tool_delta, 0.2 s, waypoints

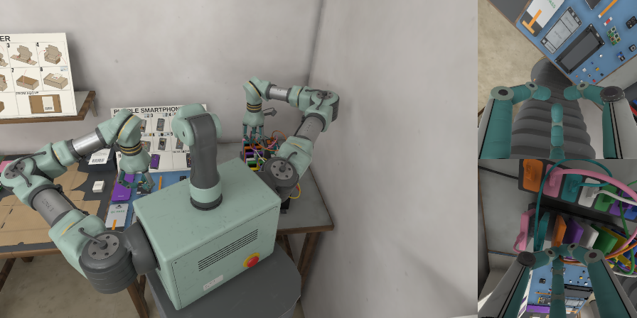R 74 805 1051, 2 100 -4, -16 -4 -99, 0, tips 0 -3 146, 9 5 145, -7 5 145. L -304 732 706, 0 100 0, 15 0 99, 22, tips 0 19 133, 17 -10 133, -16 -9 133. Base. Camera 1002, 1 66 75, 100 -2 0

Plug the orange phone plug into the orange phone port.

R513495513499501500500t500507496i491495495m509494495 L488505501500500500501i499499500m500501499 B504508500
